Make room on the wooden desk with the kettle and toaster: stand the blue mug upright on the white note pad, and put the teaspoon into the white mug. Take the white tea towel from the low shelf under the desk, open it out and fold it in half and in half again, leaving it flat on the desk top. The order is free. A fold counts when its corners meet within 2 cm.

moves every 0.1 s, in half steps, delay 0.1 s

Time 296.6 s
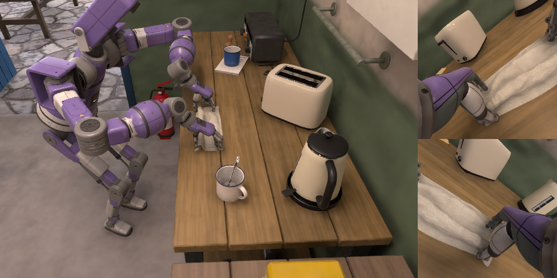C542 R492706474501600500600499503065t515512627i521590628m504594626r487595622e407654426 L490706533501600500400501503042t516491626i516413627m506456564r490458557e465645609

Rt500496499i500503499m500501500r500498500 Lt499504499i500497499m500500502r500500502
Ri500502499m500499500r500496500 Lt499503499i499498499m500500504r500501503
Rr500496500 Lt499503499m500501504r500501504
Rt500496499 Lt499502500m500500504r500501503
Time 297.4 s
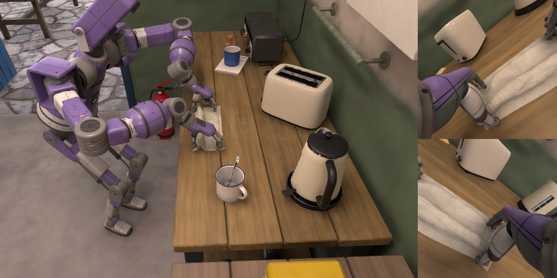C542 R491707474501600500600499503087t515498625i521599626m504599625r487598622e407654426 L490707533501600500400501503059t515503625i515401625m506456572r490460564e465645609

R498508498t500487497i500506499m500509500r500507500 L496504500t500512497i501491498
R496508498t500491497m500506500r500504500 Lt499508497i500497499r500500501
Rm500505500 L498502500
R496506500t500498499 Lt499503499
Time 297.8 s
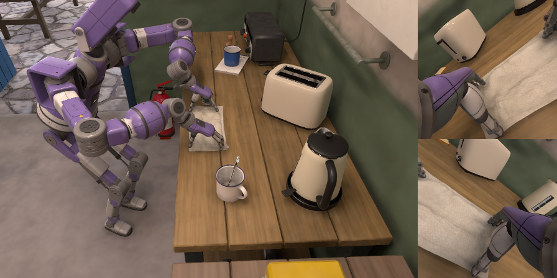C542 R491707473502600500600498503096t515484622i521605624m504609625r487607622e406655426 L489707533501600500400501503075t515515622i515393623m506456574r490460566e465646609

Rt500503501m500501500 L498500500t500499500i500501500
L498500500t500497502
R496506500m500499500 L498500500
Rt500502501m500498501
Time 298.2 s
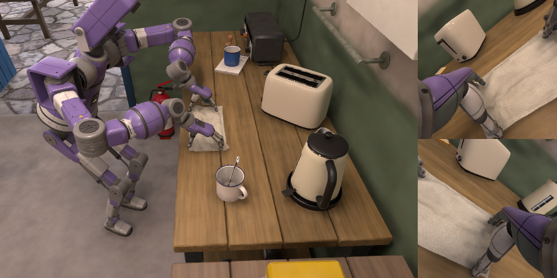C542 R491707473502600500600498503096t515486622i521605624m504610625r487607622e406655425 L489707533501600500400501503074t515514622i515394623m506456574r490460566e465646609

Rt500502501m500497501 L498502500t500498501
Rt500502501m500495501
Lt500498501
Rt499502501m500494501
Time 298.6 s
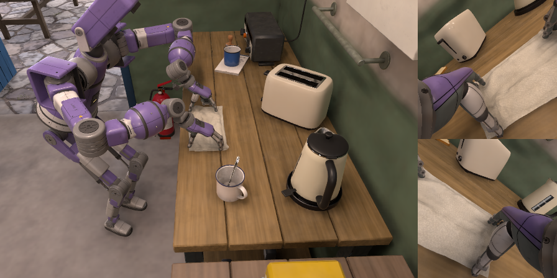C542 R491707473502600500600498503096t515487623i521605624m504609625r487607622e406655425 L489707533501600500400501503072t515513623i515394623m506456574r490460566e465646609

hold
Rm501494501 Lt499498500
R498506500
hold
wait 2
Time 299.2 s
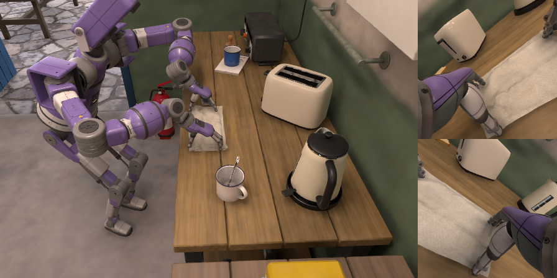C542 R490707473502600500600498503096t515488623i521605624m505606626r487607622e406655425 L488707533501600500400501503072t515512623i515394623m506456574r490460566e465646609

Rm500496502
hold
Rm499496501
hold
Lt500497500
Lt500496501
Rt500501500
hold
Rm500497501
Rt500502500 Lt501497500
L502502500
Rm500498501
hold
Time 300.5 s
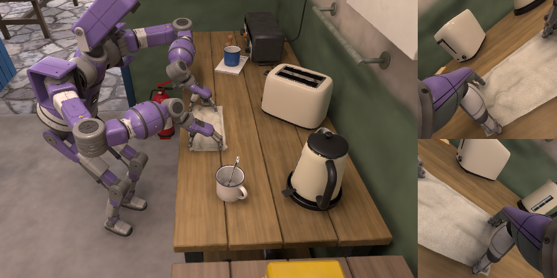C542 R490707473502600500600498503096t515490623i521605624m504606626r487607622e406655425 L489707533501600500400501503068t516509623i515394623m506456574r490460566e465646609

Rt501502501 Lt501498501
Rm500498500
Rt501502500
hold
Lt500499500
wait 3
Rm500499501
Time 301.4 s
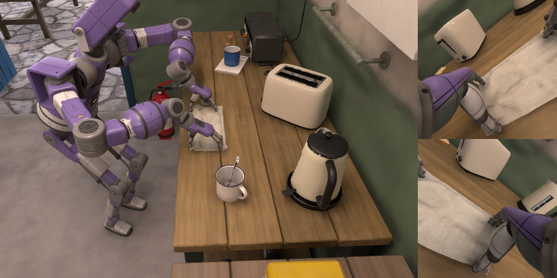C542 R490707473502600500600498503096t516492623i521605624m504606625r487607622e406655425 L489707533500600500400500503068t516508623i515394623m506456574r490460566e465646609

hold
hold
hold
hold
hold
hold
hold
Rt500501500m500499500
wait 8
Rm499499501
hold
hold
hold
Rt499497501
Rt499496500
Rt499496500
hold
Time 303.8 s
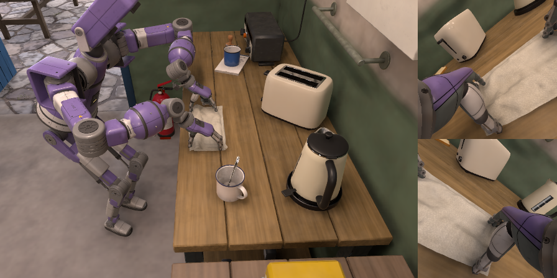C542 R490707473502600500600498503096t515488623i521605624m504606626r487607622e406655425 L489707533500600500400500503068t516508623i515394623m506456574r490460566e465646609

Rt500498499
Rm501500500
hold
Rt500501500
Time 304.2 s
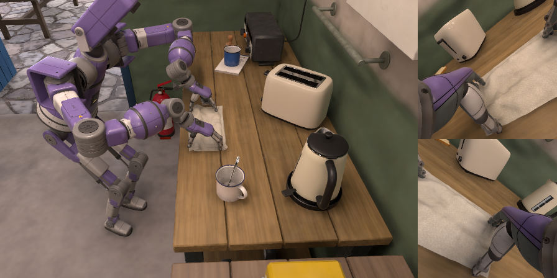C542 R490707473502600500600498503096t515487622i521605624m504606625r487607622e406655425 L489707533500600500400500503068t516508623i515394623m506456574r490460566e465646609

Rt501501501
Rt500501501
hold
hold
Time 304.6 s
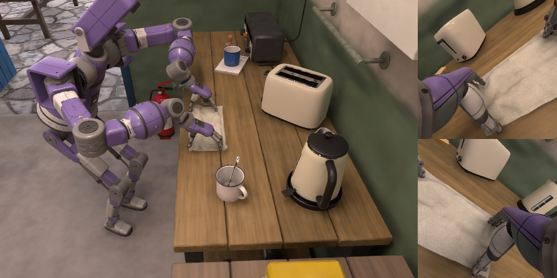C542 R490707473502600500600498503096t515487623i521605624m504606625r487607622e406655425 L489707533500600500400500503068t516508623i515394623m506456574r490460566e465646609

Rm499500500 Lt501499500
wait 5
Rm500500501
hold
hold
hold
hold
Rt500501500
hold
hold
hold
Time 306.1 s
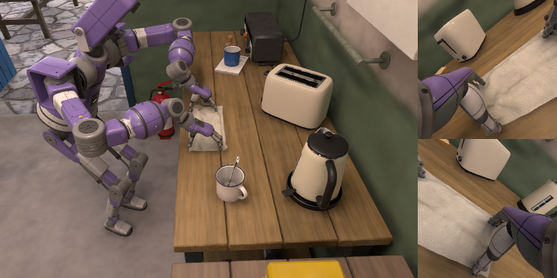C542 R490707473502600500600498503096t515488623i521605624m504606626r487607622e406655425 L489707533501600500400501503068t516508623i515394623m506456574r490460566e465646609

Lt500500501
hold
hold
hold
Lt500500499
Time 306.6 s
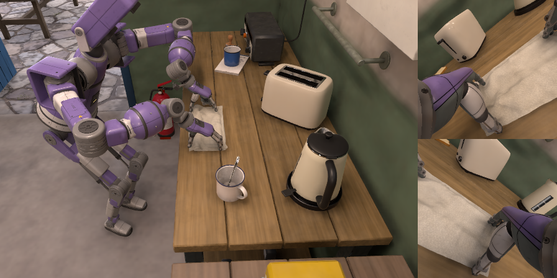C542 R490707473502600500600498503096t515488623i521605624m504606626r487607622e406655425 L489707533501600500400501503068t516508624i515394623m506456574r490460566e465646609

Rt500502500m500499500
hold
Rt500502500 Lt500499500
Rt500502500 Lt500498501
Rt500503500
hold
Rt500503501
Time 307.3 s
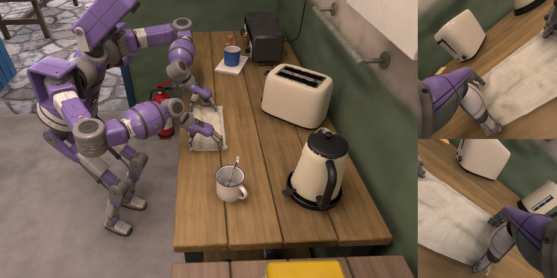C542 R490707473502600500600498503096t515492623i521605624m504606625r487607622e406655425 L489707533500600500400500503068t515508623i515394623m506456574r490460566e465646609

Lt501499500
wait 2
R500502500t500501500 L500498500
R500498500 L500494500
R500492500 L502488500
R500486500t499507502i500495501m500497500r500497500 L500484500t499492502i500510502
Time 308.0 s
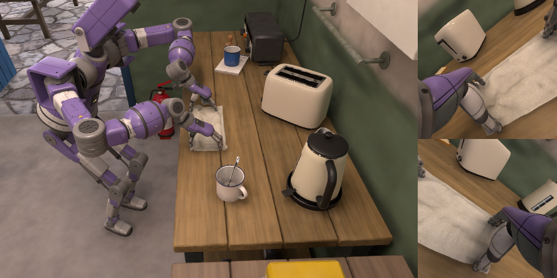C542 R490707473501600500600499503096t516493623i521605624m504606625r487607622e406654425 L489706533501600500400501503067t516508623i515394623m506456574r490460566e465645609

R500484500t499513501i500489501m500492500r500491500 L500484500t499486501i500516502
R500486500t500515501i500486501m500488500r500488500 L500488500t499484501i500518502
Ri500488500m500488500r500489500 L500492500i499514500
Rt500509500i500489500m500488500r500489500 Lt500490500i500512500
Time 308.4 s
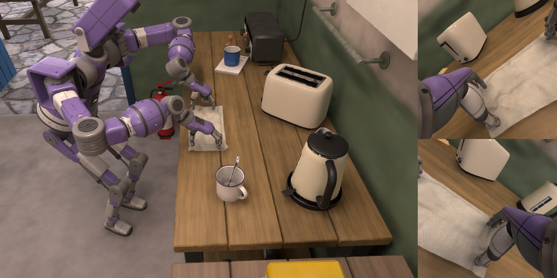C542 R490704473501600500600499503073t515506625i521593626m504596625r487597622e406653425 L489703533501600500400501503045t515493625i515411626m506456574r490460566e465644609

R496500500t500509500i500489500m500488500r500489500 L498500500t500490500i500512500
R494500500t500509500i500489500m500488500r500489500 L496500500t500490500i500512500
R494500500t500509500i500489500m500488500r500489500 L494500500t500491500i500512500
R494500500t500508500i500488500m500488500r500488500 L494500500500498502500t500491500i500512500
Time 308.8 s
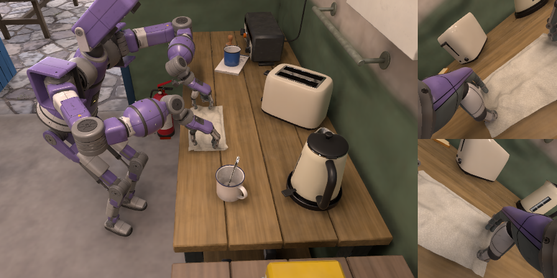C542 R490703473501600500600499503052t515515625i521581626m504584625r487585622e405653425 L488703533501600500400501503028t515484625i515424625m506456574r490460566e465644609

R494500500t500509500i500488500m500488500r500488500 L494502500t500491500i500505500
R494500500t500510500i500489500m500488500r500487500 L494502500t500491500i500505500
R494502502t500505500i500494500m500495500r500489500 L492500499t500496499i500506499
R492502501t500504500i500496500m500494500r500494500 L492500499500498500500t501489497i502515496m500500497r500500497
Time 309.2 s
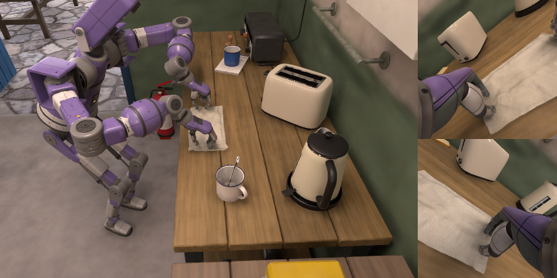C542 R488703473501600500600499503024t515527625i521565626m504567626r487568622e404653424 L487703533500600500400500502012t515472625i515434626m506456574r490460566e465644609

R492500499500500502500t500504499i500496499m500498499r500497499 L492500499t500500499i500501500m500501500r501500500
R494500498t501512497i500492498m500496499 L494500500500498502500t500494499i500504499m500500499r500500499
R494500500t500502499i500499499m500499499r500499500 L494500502t499504501i499493502m500500502r500500502
R494500500t500506498i500497499m500498499 L494502502t500499500i500501500m500500501r500500501
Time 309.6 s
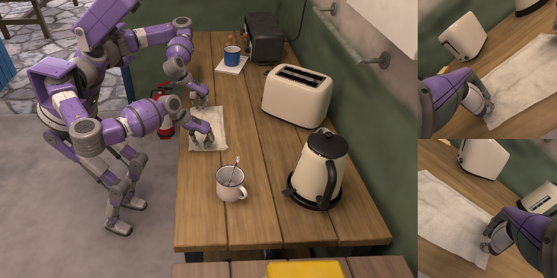C542 R487704473500600500600500503012t516535623i521559624m504563625r487564621e404653424 L485703533499600500400499501003t516467623i516442624m506457573r490460565e465644609

R494500500t499495501i500504501m500500501 L492502499t499502501i499496501r500500501
R494500500i500503501m500500501 L494500500500498500500t500501501
R492502499 L494500500
R492500499t500498501 L494500500500498502500
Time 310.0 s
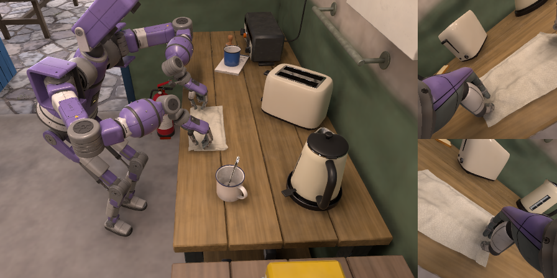C542 R486704473500600500600500503016t515532624i521562625m504563625r487563622e403653423 L484703533499600500400499500007t515469624i515438625m506457574r490460566e466644608

R494500500 L492500499
R494500500 L494500502
R494500500 L492502501
R494500500 L492502499500498500500
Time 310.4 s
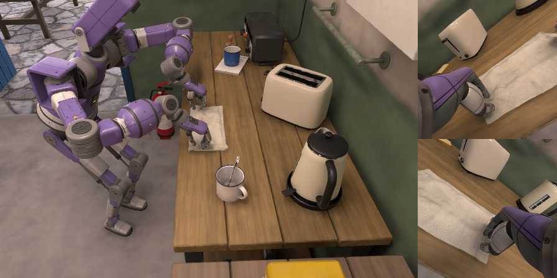C542 R484704473500600500600500503017t515531624i521562625m504563625r487563622e402653423 L482703533498600499400498500007t515469624i515438625m506457574r490460566e466644608

R494500500500500502500 L494500500
R492500499 L494500500500498502500
R492500499 L494500500
R494500500 L492500499
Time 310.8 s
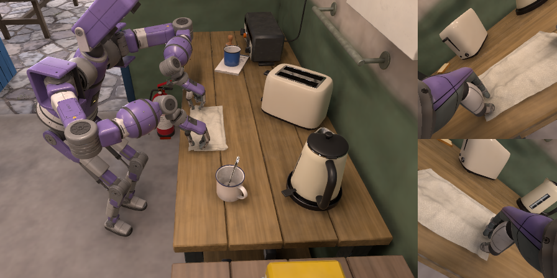C542 R483704473499600500600501503017t515531624i521562625m504563625r487563622e401653422 L481703533498600499400498498007t515469624i515438625m506457574r490460566e466645608

R496502500 L494500500
R496502500 L496502500500498500500
R498504500 L498504500
R500504500 L500504500e500494496
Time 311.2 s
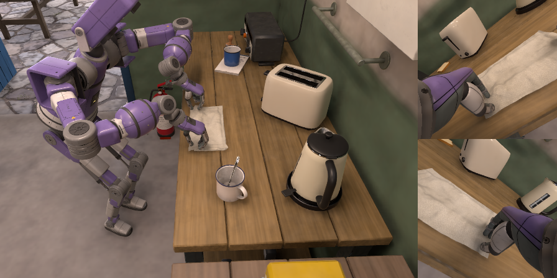C542 R482704473499600500600501503017t515531624i521562625m504563625r487563622e400653422 L480704533498600499400498497007t515469624i515438625m506457574r490460566e466645607

R500504500 L500504500
hold
R500502500
hold
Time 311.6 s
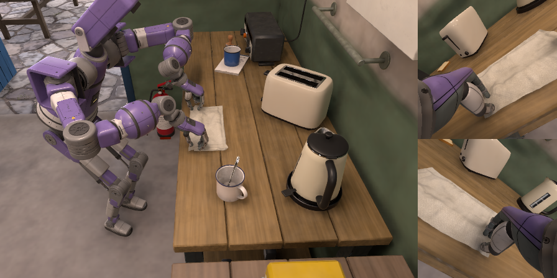C542 R482705473499600500600501503017t515531624i521562625m504563625r487563622e400654422 L480704533498600499400498497007t515469624i515438625m506457574r490460566e466644607

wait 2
R500504500 L500506500
R500510500 L500512500
R500516500 L500516500
R500516500 L500516500
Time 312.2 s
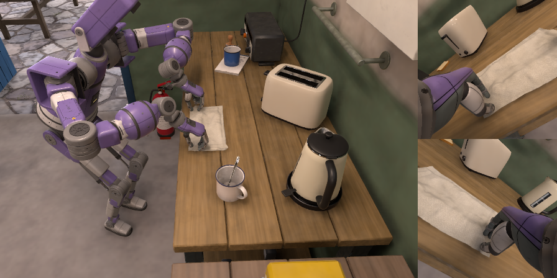C542 R482706473499600500600501503017t515531624i521562625m504563625r487563622e400655422 L480706533498600499400498497007t515469624i515438625m506457574r490460566e466645607

R500514500 L500514500
Li500498501
L498512500
R498512500m500501501 L498510500i500497501
R500510500t501503499r500496500 L500508500t500497499i500501500
R504510500t501510498i500496499m500499500r500494500 L504508500502500504500t501490498i501507498m500500498r500500498
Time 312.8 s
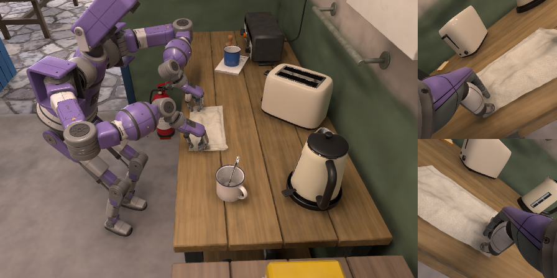C542 R482706473500600500600500503017t514531624i521562625m504562625r487563622e400655422 L480706533499600499400499497007t515469624i516439625m506457574r490460566e466646607

R506510500t502516495i500493498m500497499 L506508500t501484496i502513496m500500497r500500497
R506508500t502516495i500492498m500497499 L506508500500502504500t501484495i502514495m500500497
R506508500m500498500 L508506501500502504500m500500497r500500497
R506508500500500502500r500499500 L508506501t502489496i502509497m500500497r500500497
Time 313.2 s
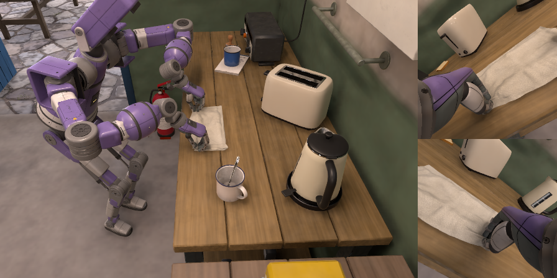C542 R483707473500600500600500503000t516543621i521557624m504558623r487558622e401655422 L481707533497600499400497498000t515461623i517446623m507457572r490460563e466646607

R506508498i500496498m500499500 L508506501m500500497
Rt501508497i500495498r500498500 L506508500500500504500m500500497r500500497
Lt501488496i501510497m500500497
R500510500500500502500 Li501510496m500500497r500499497
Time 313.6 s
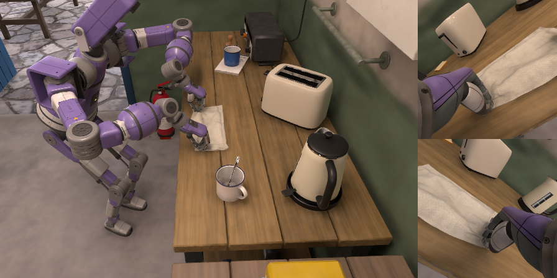C542 R484707473500600500600500503000t516543621i521556623m504556623r487556622e402655423 L482707533495600499400495498000t516461623i518447623m507456568r490460560e466646608

L502508500502498502500m500500497
Lt501486495m500500497r500499498
Li502510496m500499498r500499498
Lm500499498
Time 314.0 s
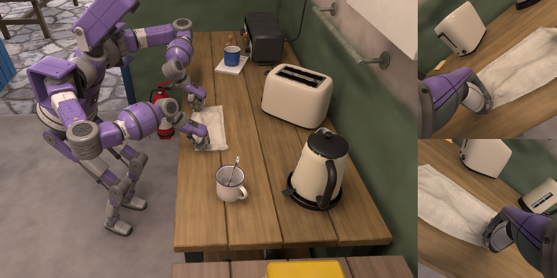C542 R484707473500600500600500503000t516543621i521556623m504556623r487555622e402655423 L482707533495600499400495498000t515461623i517447623m507456564r490459557e466646607

Lr499499499
R500508500 L502506500r499499500
R500504500 L502502500
L504500500500500500500r500499500
R502504500500500500500 L508500501500500496500
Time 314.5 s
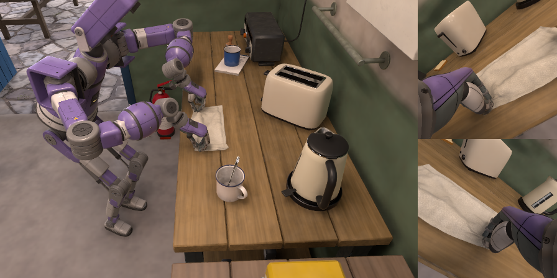C542 R484707473499600500600501503000t516543621i521556624m504556623r487555622e402655423 L482706533494600500400494497000t516461623i517447624m507455563r489457556e466646607

L508502501501500492500
R500506500500500498500 L502504500501500492500
R500508500 L500506500500500494500
hold
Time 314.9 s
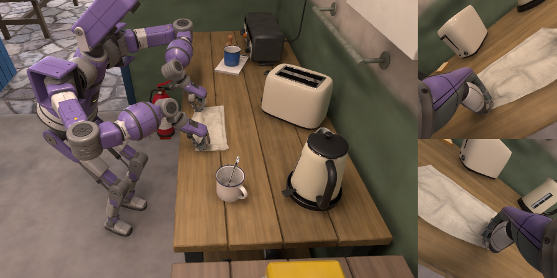C542 R484707473501600500600499503000t516543621i521557624m504556623r487555622e402655423 L483707533499600500400499497000t516461623i517447624m507455563r489457556e466646607

hold
Ri499495499 L500506500500500500500
R500506500500500498500t500504499i499497499m500501501r500501500 L500506500500500498500t501491497i501507498m500500502r500501502
R500506500500500496500t499496502i500501501m500503502r500504500 L500506500500500496500t500499500i499499500m500501504r501503506
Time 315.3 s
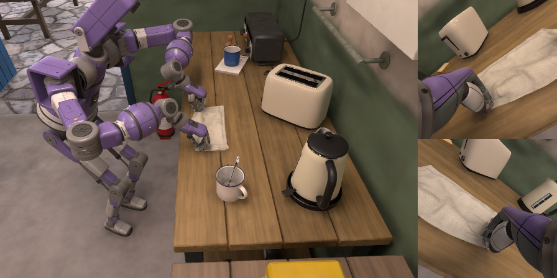C542 R484707473501600500600499503000t516543621i521556624m504556623r487555622e402655423 L483707533500600500400500498000t516461623i517447624m507455563r489457556e466646607

R502506498500500496500t499491503i500504502m500504503r500506500 L502504500500500494500t499505501i498493502m500501510r500501507
R504506498500500496500t499488503i501506502m500506502r500506500 L504506500500500494500t499507501i498492502m500501506r500502508
R504508498500500496500t499487503i501506502m500506502 L506506500500500494500t499508501i498491501
R504508498500500496500t499488502i501505500m500506501 L506506500500500494500t500508501i499493501m499500502
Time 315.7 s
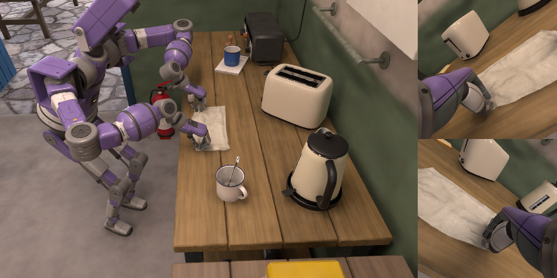C542 R485706473505600500600495504007t515538623i521560625m504560625r487561622e401656422 L484706533505600499400505498000t515464624i516442625m507457571r490459564e466646607

R504508498500502496500t499485502i500506500m500507501r500503500 L506506500500500494500t500510501i498491500
R504508498500502496500i500502500m500505501r500502500 L506506502t500509501i499496500m500500502
R504508498500500498500t499483501i499504500m500506500r500505500 L506506502502500498500t501512501i500497500m500500502
Ri500501499m500501499 L506506502t500511501
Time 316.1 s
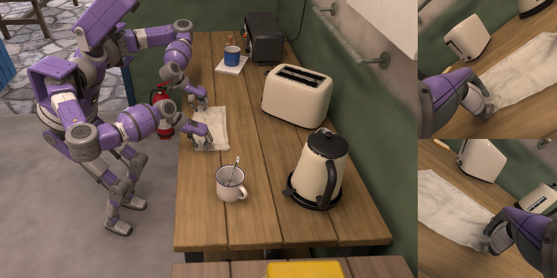C542 R486706473508600500600492503020t515531624i521565626m504567626r487564622e401657422 L485706533508600499400508498010t515470624i515434625m506456573r490460566e466647607

R504508498t500483501i500504500m500503500r500506500 L506504500t500513501i500496500
R504508498t500485501m500502500 L506504500500500500500t500512501i500497500
R504508500t500484500i500505500m500504500r500505500 L506506500t501513501i500495500
R504508500i500504500m500503500 L506506500
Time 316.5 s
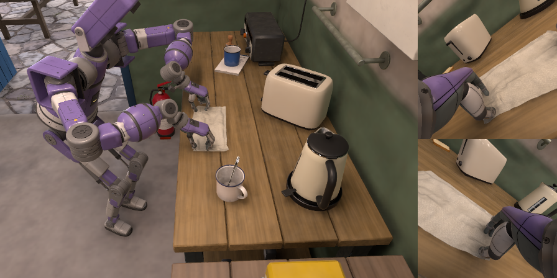C542 R488706473508600500600492503037t514518624i521570626m504570626r487571622e401657423 L487706533509600500400509498021t515480624i515430625m506457574r490460566e466646607

R504506498t501487500i500505500m500505500r500505500 L504506500t501512500i500495500
R504506498t501490500i500505500m500505500r500505500 L504504500
R504506500t501491500i500505500m500505500r500505500 L504504500t501512500i500495500
R506506500t501493500i500505500m500505500r500505500 L506504500
